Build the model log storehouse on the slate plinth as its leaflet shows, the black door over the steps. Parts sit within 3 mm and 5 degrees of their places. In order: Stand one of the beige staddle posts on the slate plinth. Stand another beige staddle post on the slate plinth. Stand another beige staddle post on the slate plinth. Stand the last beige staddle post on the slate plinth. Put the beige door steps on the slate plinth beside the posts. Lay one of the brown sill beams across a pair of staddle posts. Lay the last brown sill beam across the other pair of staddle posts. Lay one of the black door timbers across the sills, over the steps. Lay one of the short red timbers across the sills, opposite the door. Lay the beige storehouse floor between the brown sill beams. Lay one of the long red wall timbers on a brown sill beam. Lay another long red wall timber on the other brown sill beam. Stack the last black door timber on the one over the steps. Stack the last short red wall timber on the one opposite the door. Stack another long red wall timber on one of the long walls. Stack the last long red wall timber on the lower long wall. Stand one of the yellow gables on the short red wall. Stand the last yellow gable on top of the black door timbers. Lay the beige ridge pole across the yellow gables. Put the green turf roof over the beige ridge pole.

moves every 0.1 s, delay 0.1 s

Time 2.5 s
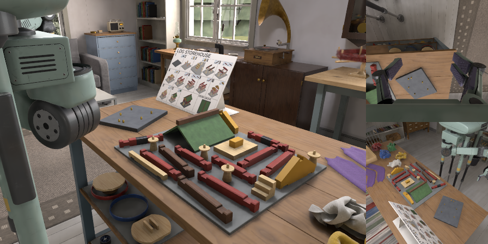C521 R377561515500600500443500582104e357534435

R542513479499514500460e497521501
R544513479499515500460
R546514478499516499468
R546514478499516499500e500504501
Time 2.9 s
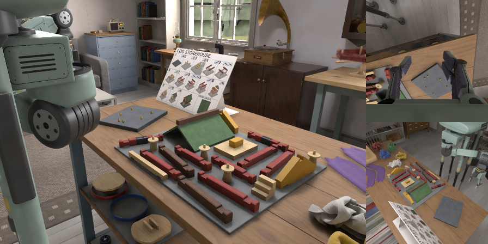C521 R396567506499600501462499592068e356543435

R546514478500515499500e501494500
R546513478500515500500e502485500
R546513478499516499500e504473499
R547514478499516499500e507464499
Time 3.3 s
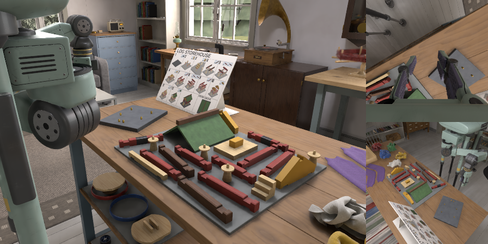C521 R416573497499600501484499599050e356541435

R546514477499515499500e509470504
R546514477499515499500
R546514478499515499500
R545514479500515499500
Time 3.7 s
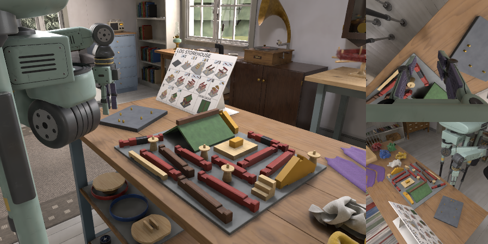C521 R436579487499600500508500600050e360530438

R545513479500515499500
R546513478500516499500
R545513479499515499500
R543513479499514500500
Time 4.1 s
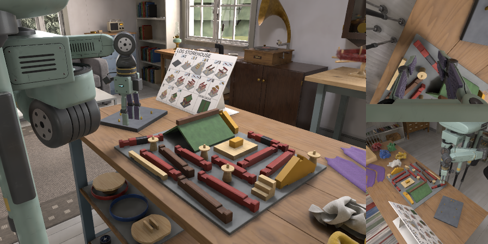C521 R456585477500600501531500595050e369530450

R538512481500513500500e528502528
R532510485500511499500e524505523
R524509488500508499500
R515508493500505499500
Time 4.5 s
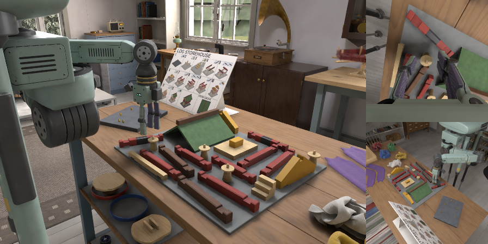C521 R472590470499600500548500588050e381530463

R508508496
R503506498
R501504500500501500500
hold
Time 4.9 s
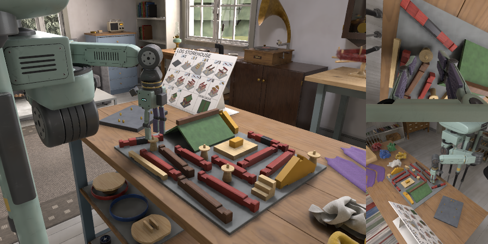C521 R475593468500600500550500586050e385531466

R500501500500500500500
hold
hold
hold
R498506499
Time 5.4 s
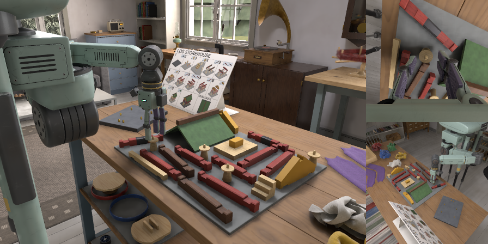C521 R475593468500600500551500586050e385531466

R497511499
R498512499
R499511499
R500508500
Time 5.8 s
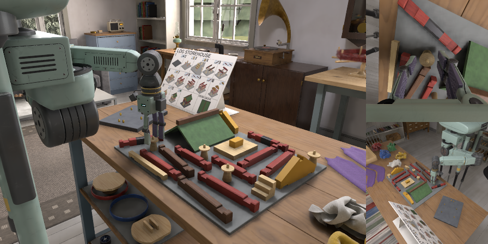C521 R475598468500600500551500586050e384533466

R500504500
R500502500
hold
R500501500
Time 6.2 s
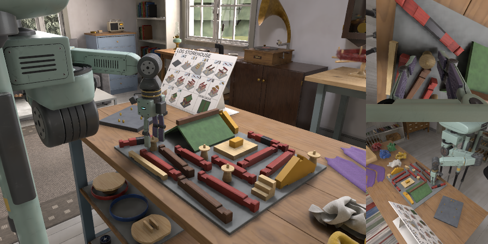C521 R475600468500600500551500586050e384534466

R500501500500500500474
R500500500
hold
hold
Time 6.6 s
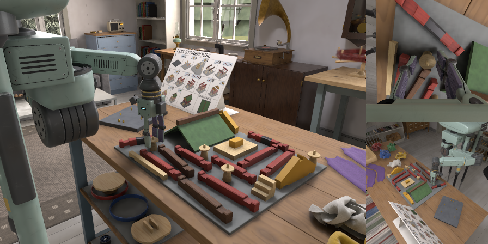C521 R475600468500600500551500586043e384534466

hold
hold
hold
hold
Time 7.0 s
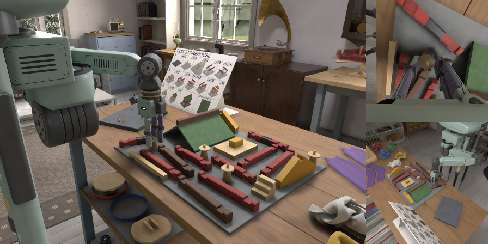C521 R475600468500600500551500586033e384534466

R500499500
R500491500
R500482500
R499479500
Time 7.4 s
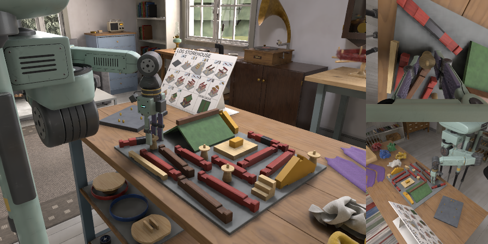C521 R475597468500600500551500586033e384533466

R500481500
R500486500
R500491500
R500495500
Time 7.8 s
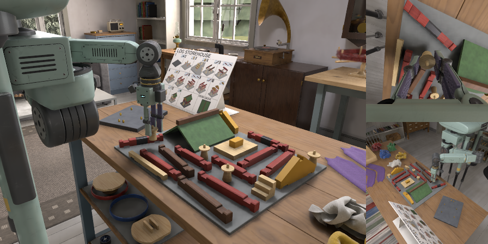C521 R474589468500600500551500586033e384529465

hold
hold
hold
R498500509e498504500
R495500519e496506499
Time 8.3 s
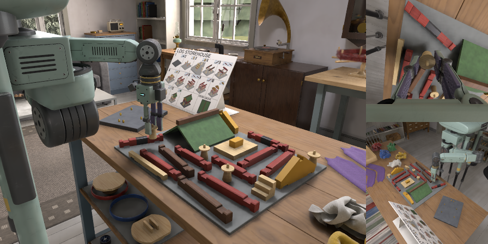C521 R474589468500600500551500586033e384528465

R491500529e494508498
R488500539
R487501545
R486501549
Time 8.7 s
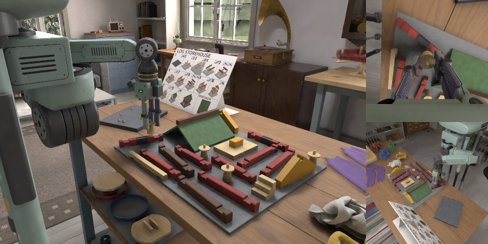C521 R471589480500600500551500586033e382532464

R485501549
R486500548
R486500549
R486501549501499500500
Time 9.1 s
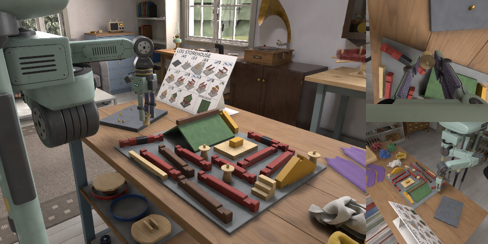C521 R465589501500600499551501586033e382534465

R486500548
R487500545
R489500541
R491501533e510506508
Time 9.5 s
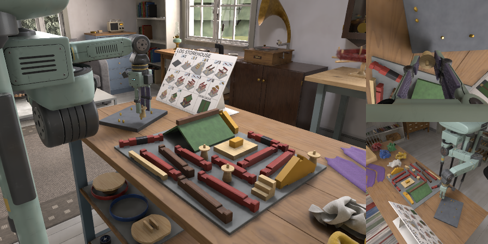C521 R458589522500600499550501587033e386535468

R494503524
R496505516
R498505509
R499505503
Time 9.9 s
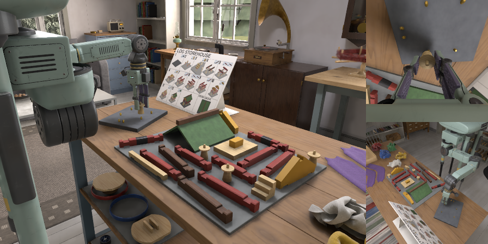C521 R455590534500600499550500587033e390538471

R500504501
hold
hold
hold
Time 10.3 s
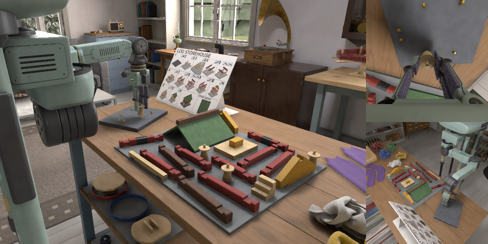C521 R455592534500600500550500587033e390538471

R500500500
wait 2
R500505500
R500510499
R500512499
R500510500
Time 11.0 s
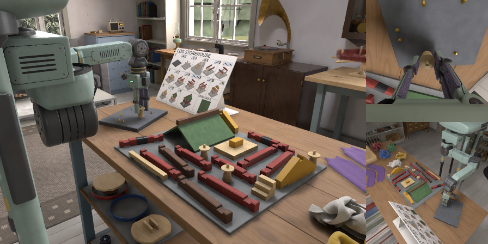C521 R455595534500600500550500587033e390539471

R500507500
R500505500
hold
R500502500
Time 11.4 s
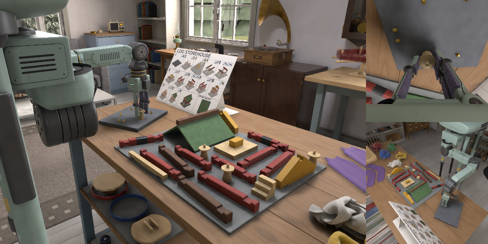C521 R455597534500600500550500587033e390541471

hold
hold
R500502500500500500515
R500501500500500500513
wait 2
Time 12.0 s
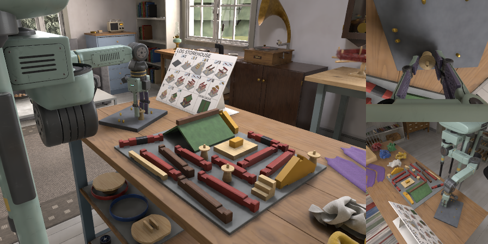C521 R455598534500600500550500587040e390541471

hold
hold
hold
hold
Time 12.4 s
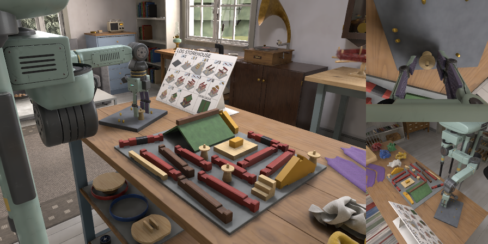C521 R455598534500600500550500587046e390541471

hold
hold
R500490500500500500504
R501480499500501500500
R506473490500505500500
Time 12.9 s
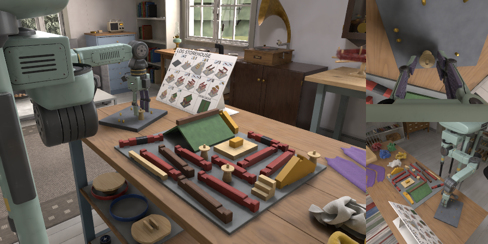C521 R455595534500600500550500586048e390540471

R513471480500510500500
R522478468500516500500
R527488460499520501500
R530492455499522500500
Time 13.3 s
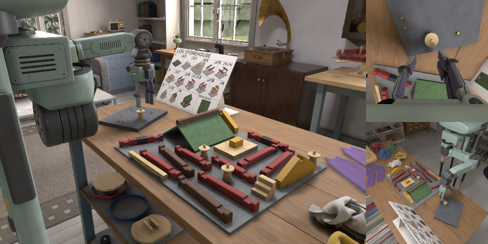C521 R462584523500600501566499576050e390534470

R530492456500521500500
R530492455500522500500e507499504
R530492455499522500500
R530493455499522500500
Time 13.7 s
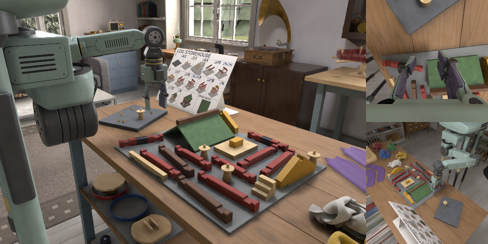C521 R475581504500600501587500550050e391532471

R531493455499522500500
R530495456499522500500
R531497455499522500500
R530500455499522500500
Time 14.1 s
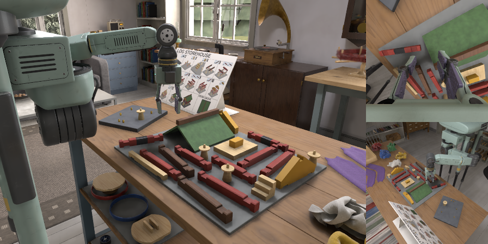C521 R489578484500600501598500518050e399530474

R530503455499522500500e530503512
R530506455499521500500e533504512
R531508455499522499500e537503511
R530508456499522499500e539502509
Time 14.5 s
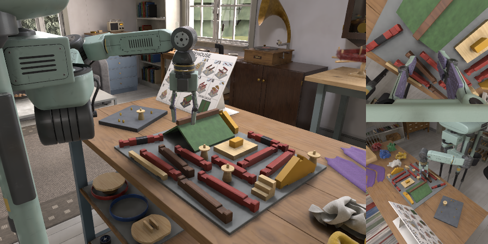C521 R502580464499600501599501485050e412530479

R530509455499522500500e544503508
R530509455500521500500e547503506
R530509456500521499500
R530509456499522499500
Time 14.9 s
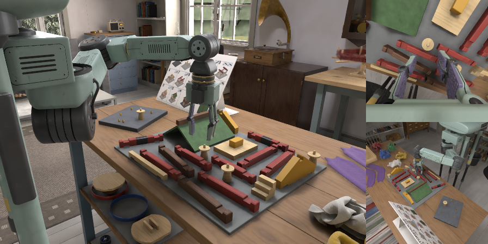C521 R515584444500600501588501453050e431531482

R529509457499521500500
R526508462500518500500
R521508468500516499500
R515509477499511499500
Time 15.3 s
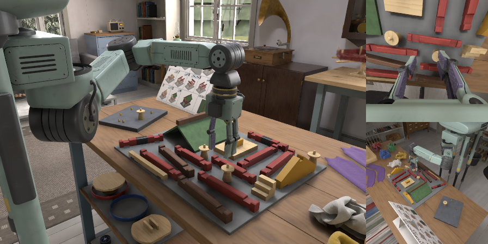C521 R527588426499600501570501429050e454531481

R509511487499506499500
R504510495500503500500
R501507499500501500500
R500504500
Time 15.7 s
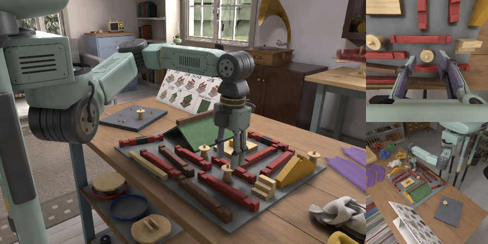C521 R531592421499600500564501423050e462533479

R500502500
hold
hold
R500500500
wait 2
R499507500
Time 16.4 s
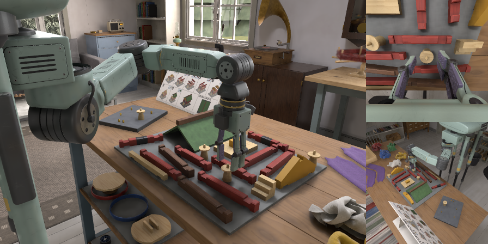C521 R531593421500600500564500423050e462534479

R499513501
R499513501
R500511500
R500508499
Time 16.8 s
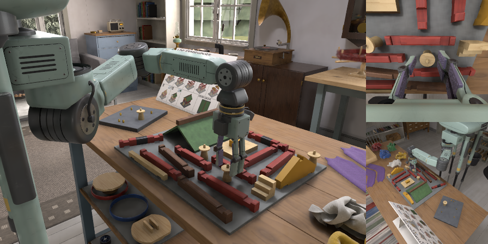C521 R531598422500600500564500423050e462535480

R500506500
Re500506501
R500501500
hold
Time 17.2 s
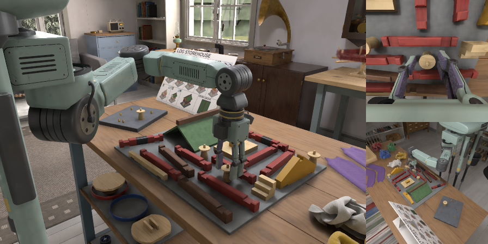C521 R531600421500600500564500423050e462538480

hold
R500500500500500500474
hold
hold
hold
